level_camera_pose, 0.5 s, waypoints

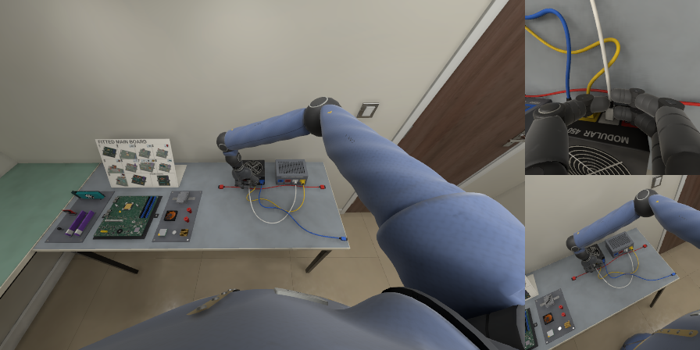R -84 864 627, 23 97 6, -97 22 11, 2, tips 0 -15 158, 15 6 158, -15 11 160. Base. Camera 1699, 0 77 63, 100 0 0
R479716407523597506403522511002t500500500i500500500m500500500 B500500500

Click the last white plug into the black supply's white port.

R478716406523597506403522511042t500480502i500527502m500521500
